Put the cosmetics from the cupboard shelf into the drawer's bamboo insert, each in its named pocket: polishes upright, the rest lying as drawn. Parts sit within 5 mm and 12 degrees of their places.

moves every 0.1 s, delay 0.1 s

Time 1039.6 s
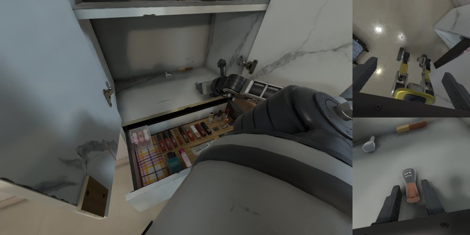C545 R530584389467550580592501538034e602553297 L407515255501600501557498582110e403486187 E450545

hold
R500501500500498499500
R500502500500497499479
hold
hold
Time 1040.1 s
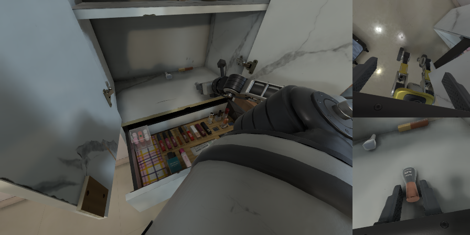C545 R530585389465550579591500541019e602552297 L407515255501600501557498582110e403486187 E450545

hold
hold
R500500500500500500494
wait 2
R500493500
R500486499500500501500
R502485497497501506500
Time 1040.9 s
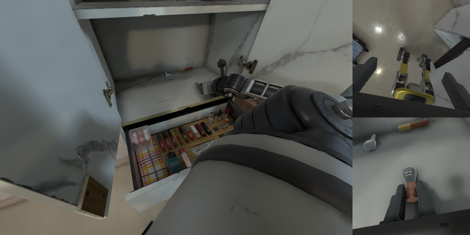C545 R530583389465550579591500541019e602551297 L407515255501600501557498582110e403486187 E450545

R504489493493503513500
R507496488487506522500e505500481
R509501484482508530500e505500476
R511503481477510532500e506493476
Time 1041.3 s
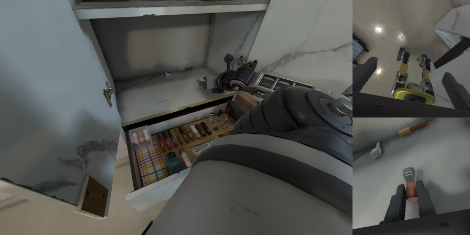C545 R532579386459552575591521535019e604549292 L407515255501600501557498582110e403486187 E450545

R512502479473512531500e505492478
R512498477470514527500e504492481
R511493475467515523500e503489487
R511490474464517518500e503485493
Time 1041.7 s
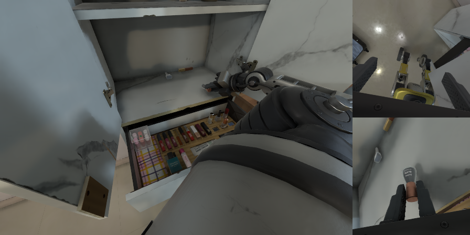C545 R537580378447557563574567501019e606546283 L407516255501600501557498582110e403486187 E450545

R511489475463519514500e503481498
R510492476464522511500e502478502
R509496478465525509500e502479502
R508502480468529507500e501478503
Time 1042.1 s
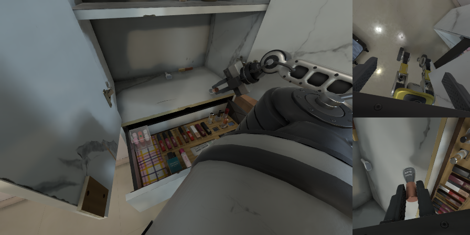C545 R541576368447571546553570452019e607538281 L407516255501600501557498582110e403486187 E450545

R507509483472532506500e500479501
R505516485476534505500e500481499
R505519487480536505500e499482498
R504524489484536504500e500486498
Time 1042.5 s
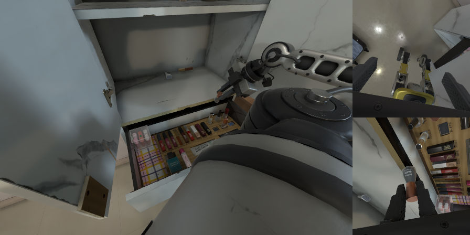C545 R545579359457585531508538408019e608530281 L407516255501600501557498582110e403486187 E450545

R503526491488536504500e498489502
R502527493491535504500e499493503
R502528494494535504500e500500503
R503528495496535506500e500508502
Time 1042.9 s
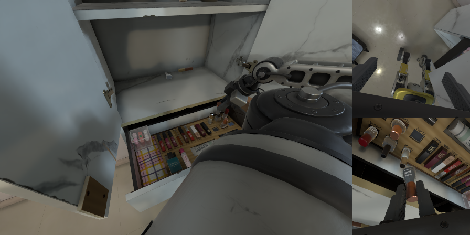C545 R546590355469589534457519412019e607525281 L407516255501600501557498582110e403486187 E450545

R504529495497535508500e501517499
R506530497497534510500e502517498
R507529498499530510500e501510500
R507525499500520508500e500504502
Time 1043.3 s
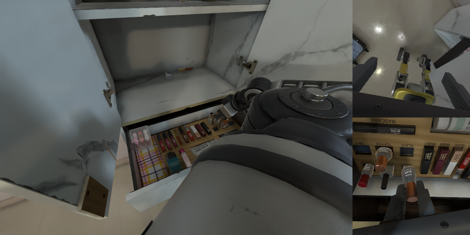C545 R548603353479588542418508444019e608530281 L407516255501600501557498582110e403486187 E450545

R506518500500510506500e499500503
R503510500500504503500e500499502
Re500499501
hold
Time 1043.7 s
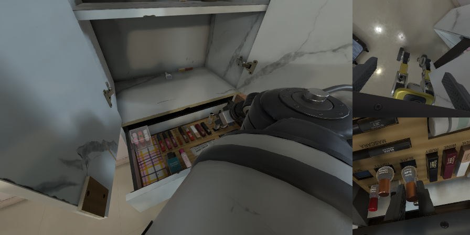C545 R550611353480586546408500461019e608531282 L407516255501600501557498582110e403486187 E450545

hold
hold
hold
R501501500
R501503500
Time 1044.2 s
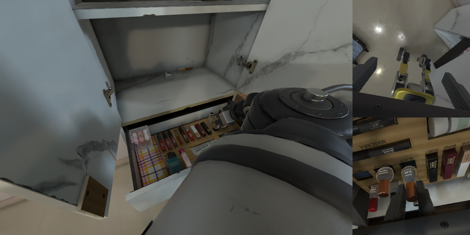C545 R550611353480586546408500461019e608531282 L407515255501600501557498582110e403486187 E450545

R500505500
R500506500
R500506500
R500504500
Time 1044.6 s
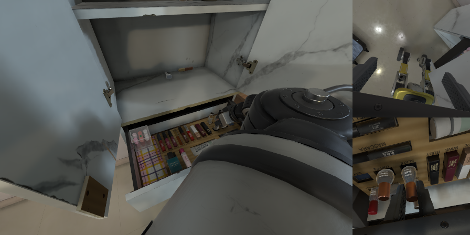C545 R551613353481586547408500461019e608532283 L407515255501600501557498582110e403486187 E450545

R500502500
R500501500501500500514
R500500500501500500512
hold
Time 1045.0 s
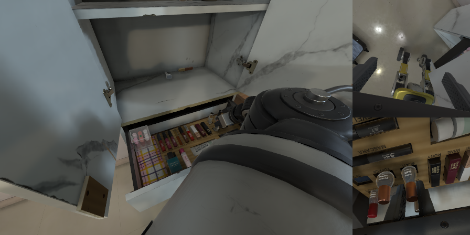C545 R551614353481586547408500461019e608533283 L407515255501600501557498582110e403486187 E450545

hold
hold
hold
R502489497e499485499
R502477495e499471497
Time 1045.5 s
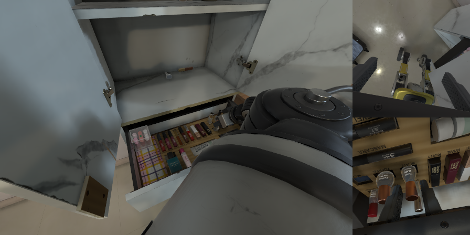C545 R551613353481586547408501461031e608533282 L407515255501600501557498582110e403486187 E450545

R500469499500500499500e497469500
R496466507500499498540e497476503
R492461520501498498540
R487458532504499499540
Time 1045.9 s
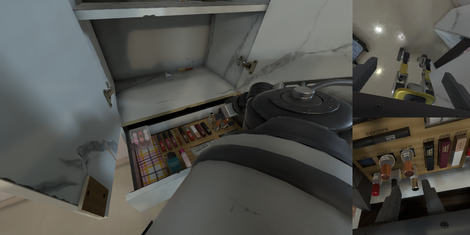C545 R550600354482586547408502460051e607521282 L407516255501600501557498582110e403486187 E450545

R485461541508500504540
R484467547511502509533
R483476552510502510500
R481484555507502508500
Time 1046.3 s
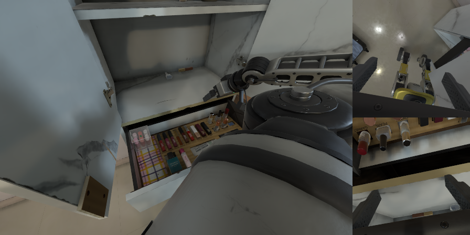C545 R543584372476578557408500461108e606521290 L407516255501600501557498582110e403486187 E450545

R479490556503502504500
R478494556
R478497555499500500500
R478498556499500500500
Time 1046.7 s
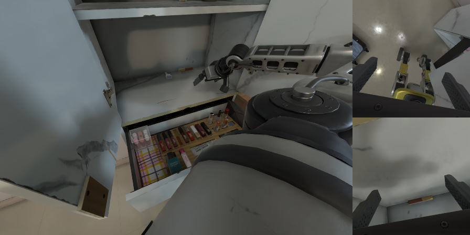C545 R534580396473575560407496463108e600525309 L407516255501600501557498582110e403486187 E450545

R478500556
R478501556
R478502556500501499500
R479502554
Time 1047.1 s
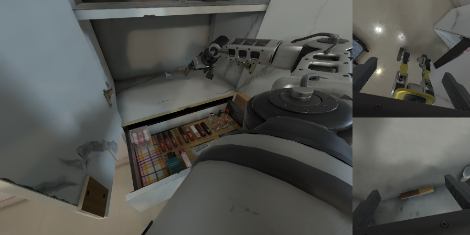C545 R524580420472576559407495463108e586530329 L407516255501600501557498582110e403486187 E450545

R480503550501501498500
R483503543501501496500
R488503532e462503519
R493502521501500497500e473500511
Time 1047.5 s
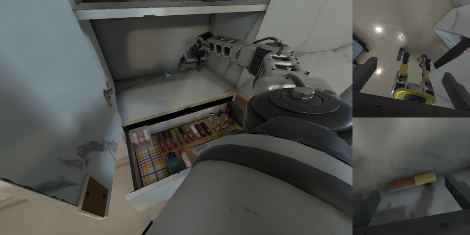C545 R516581440475577559407498464108e566536343 L407516255501600501557498582110e403486187 E450545

R498500510
R500501503
hold
hold
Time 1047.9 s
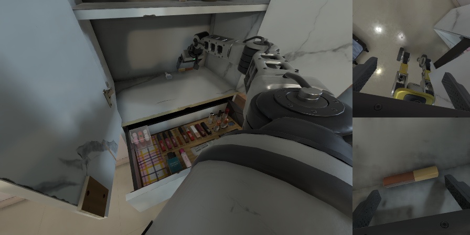C545 R515581444477577560407500464108e558536346 L407516255501600501557498582110e403486187 E450545

R500506500
R500510501
R500511501
R500508500
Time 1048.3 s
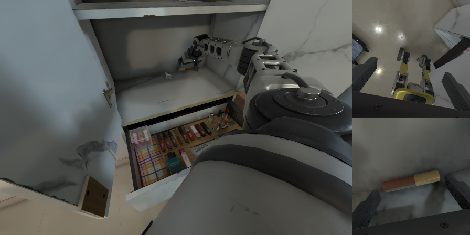C545 R515583444477577560407500464108e558536346 L407516255501600501557498582110e403486187 E450545

R500505500
R500502500
hold
R500500500500499500482
